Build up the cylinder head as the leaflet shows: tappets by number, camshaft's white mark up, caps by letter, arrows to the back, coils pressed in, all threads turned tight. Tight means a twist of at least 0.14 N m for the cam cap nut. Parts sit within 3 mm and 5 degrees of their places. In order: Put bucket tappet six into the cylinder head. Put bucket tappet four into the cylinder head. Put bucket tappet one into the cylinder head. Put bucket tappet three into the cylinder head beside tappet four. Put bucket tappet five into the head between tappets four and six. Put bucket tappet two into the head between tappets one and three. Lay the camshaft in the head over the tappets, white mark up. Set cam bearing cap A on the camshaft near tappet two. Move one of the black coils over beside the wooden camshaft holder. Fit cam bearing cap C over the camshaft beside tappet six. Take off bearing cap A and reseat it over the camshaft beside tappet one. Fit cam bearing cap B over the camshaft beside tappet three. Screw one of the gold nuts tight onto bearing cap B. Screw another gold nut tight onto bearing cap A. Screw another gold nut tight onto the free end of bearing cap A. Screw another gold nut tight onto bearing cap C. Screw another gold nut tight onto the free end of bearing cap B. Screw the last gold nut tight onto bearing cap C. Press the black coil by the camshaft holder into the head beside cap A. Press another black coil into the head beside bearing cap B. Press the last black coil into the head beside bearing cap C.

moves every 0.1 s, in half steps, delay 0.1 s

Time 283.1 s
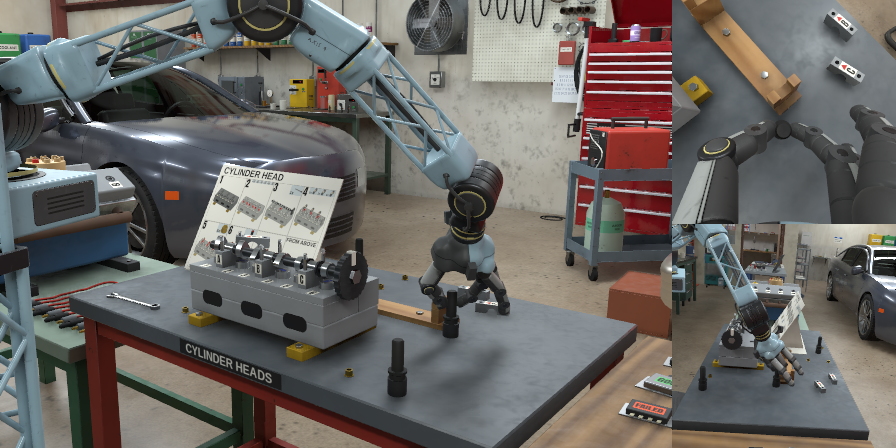C512 R559612588497587550599497512014t500478675i530595676m500516678r470595676e474475543

hold
Rt500499500m500500499
Rt500499500m500500499
Rt500496500i500502499m500504500r500502499
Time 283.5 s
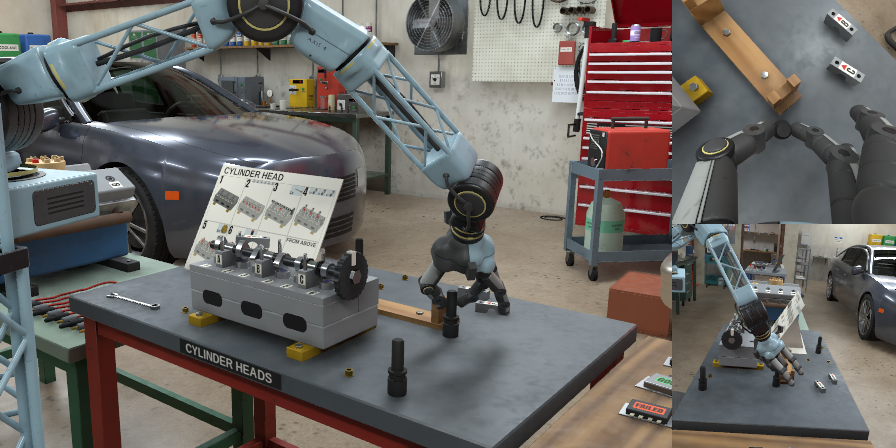C512 R559612588497587550599497512018t500476675i530595676m500518678r470595676e474475543

Rt500491500i500513494m500511500r500513494
Rt500488500i500517491m500514500r500517491
Rt500487500i500520488m500513500r500520488
Rt500488500i500517488m500512500r500517488
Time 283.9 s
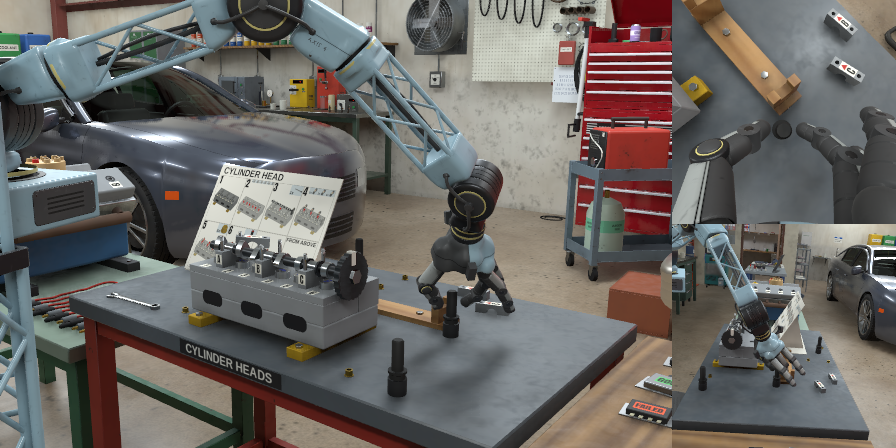C512 R559612588497587550599497512038t500468675i530608669m500529678r470608669e474475543

Rt500488500i500513491m500511500r500513491
Rt500488500i500508494m500511500r500508494
Rt500487500m500511500
Rt500487500i500501499m500512500r500501499
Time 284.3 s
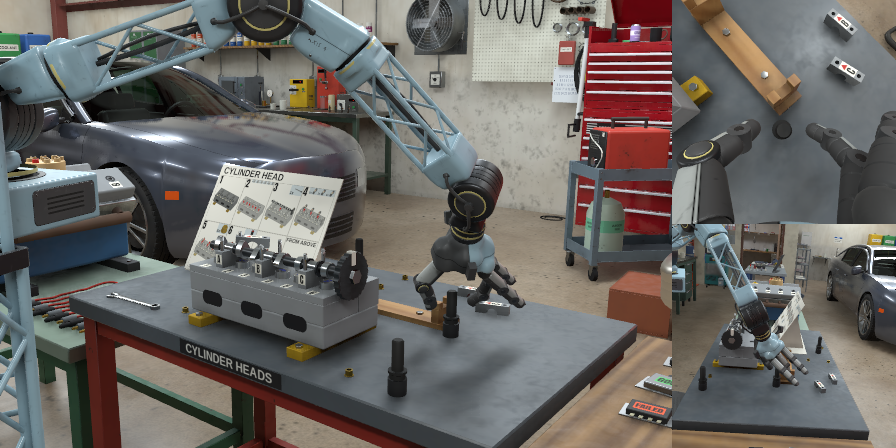C512 R559612588497587550599497512065t500454676i530624658m500542678r470624658e474475543

Rt500489500i500501499m500511500r500501499
Rt500494500
Rt500498500
hold
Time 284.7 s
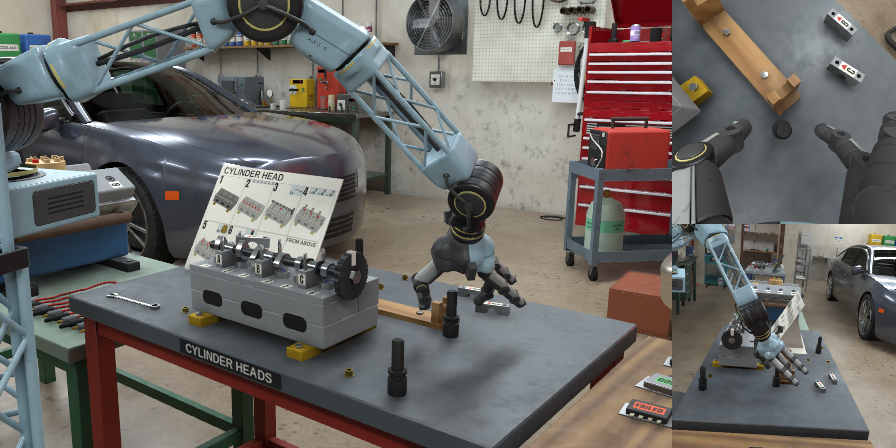C512 R559612588497587550599497512088t500443676i530624657m500554678r470624657e474475543

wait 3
R498498501
R498496501
R499488498
R501474487
R502464478
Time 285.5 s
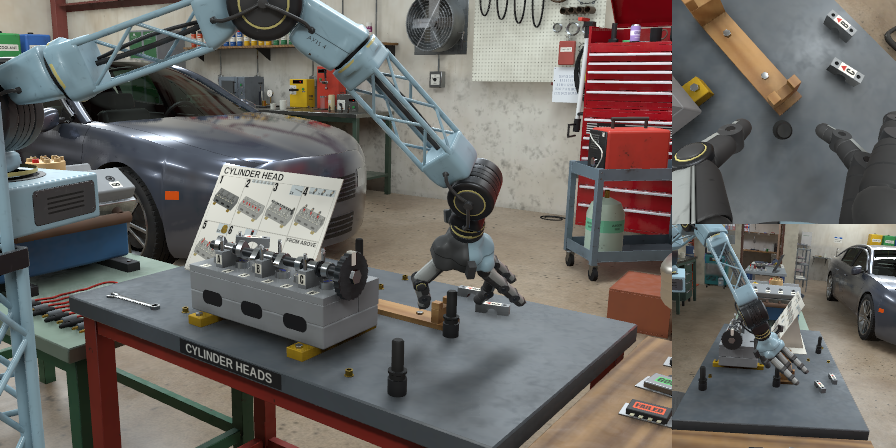C512 R558611588497587550599497512088t500443676i530625657m500554678r470625657e474474543

R501464476
R501464482499498498500
R503458497500490494500
R507458512497478486500
